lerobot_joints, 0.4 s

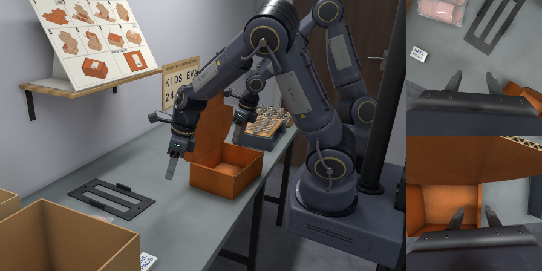R joints -39 33 -24 114 -18 31 28, 440 -101 135, 20 0 -98, 7 -100 1, 50. L joints 12 24 9 109 -47 42 57, 473 289 149, 22 12 -97, 48 -88 0, 56. Torso joints 491. Base. Camera -51 1020 613, 46 -81 -37, -86 -51 3
{"right_j1.pos": -38.8, "right_j2.pos": 33.3, "right_j3.pos": -24.3, "right_j4.pos": 114.0, "right_j5.pos": -18.1, "right_j6.pos": 31.1, "right_j7.pos": 27.8, "right_grip.pos": 46, "left_j1.pos": 11.9, "left_j2.pos": 23.6, "left_j3.pos": 9.3, "left_j4.pos": 109.2, "left_j5.pos": -47.3, "left_j6.pos": 41.6, "left_j7.pos": 57.1, "left_grip.pos": 51, "t1.pos": 490.9, "forward.pos": 0.0, "left.pos": 0.0, "turn_left.pos": 0.0}

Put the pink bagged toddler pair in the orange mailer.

{"right_j1.pos": -37.1, "right_j2.pos": 32.6, "right_j3.pos": -18.5, "right_j4.pos": 111.5, "right_j5.pos": -17.1, "right_j6.pos": 38.4, "right_j7.pos": 19.5, "right_grip.pos": 46, "left_j1.pos": 16.0, "left_j2.pos": 32.7, "left_j3.pos": 4.0, "left_j4.pos": 91.7, "left_j5.pos": -43.6, "left_j6.pos": 45.6, "left_j7.pos": 60.0, "left_grip.pos": 51, "t1.pos": 490.9, "forward.pos": 0.0, "left.pos": 0.0, "turn_left.pos": 0.0}
